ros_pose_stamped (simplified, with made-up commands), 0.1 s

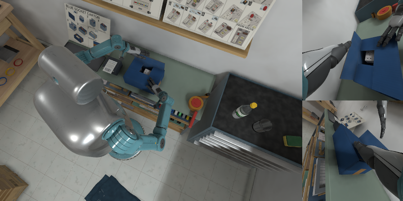R 418 -50 913, 9 25 -96, 30 91 27, 30, tips 55 104 74, 27 144 96, 4 154 100. L 456 183 1057, -6 2 -100, -90 44 7, 30, tips 55 -104 74, 27 -143 97, 4 -154 102. Base. Camera 63 -387 2072, 23 25 -94, 71 -70 -1
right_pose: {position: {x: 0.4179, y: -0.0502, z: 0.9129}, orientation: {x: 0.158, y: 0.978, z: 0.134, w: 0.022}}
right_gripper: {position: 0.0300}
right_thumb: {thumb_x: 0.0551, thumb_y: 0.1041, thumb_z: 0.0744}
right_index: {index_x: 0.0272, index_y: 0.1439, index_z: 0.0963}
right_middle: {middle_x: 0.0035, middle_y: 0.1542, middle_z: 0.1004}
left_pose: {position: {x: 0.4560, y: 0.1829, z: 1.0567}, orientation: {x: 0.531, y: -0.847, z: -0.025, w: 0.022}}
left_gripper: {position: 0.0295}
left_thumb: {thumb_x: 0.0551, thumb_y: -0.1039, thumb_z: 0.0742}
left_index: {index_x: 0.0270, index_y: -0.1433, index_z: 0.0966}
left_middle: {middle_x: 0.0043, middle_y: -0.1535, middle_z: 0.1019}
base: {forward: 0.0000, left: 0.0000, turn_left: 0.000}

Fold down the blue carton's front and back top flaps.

right_pose: {position: {x: 0.4141, y: -0.0527, z: 0.9068}, orientation: {x: 0.153, y: 0.981, z: 0.121, w: 0.018}}
right_gripper: {position: 0.0154}
right_thumb: {thumb_x: 0.0549, thumb_y: 0.1046, thumb_z: 0.0744}
right_index: {index_x: 0.0274, index_y: 0.1431, index_z: 0.0971}
right_middle: {middle_x: 0.0085, middle_y: 0.1432, middle_z: 0.1114}
left_pose: {position: {x: 0.4654, y: 0.1801, z: 1.0558}, orientation: {x: 0.566, y: -0.822, z: -0.051, w: 0.039}}
left_gripper: {position: 0.0293}
left_thumb: {thumb_x: 0.0551, thumb_y: -0.1038, thumb_z: 0.0743}
left_index: {index_x: 0.0270, index_y: -0.1432, index_z: 0.0967}
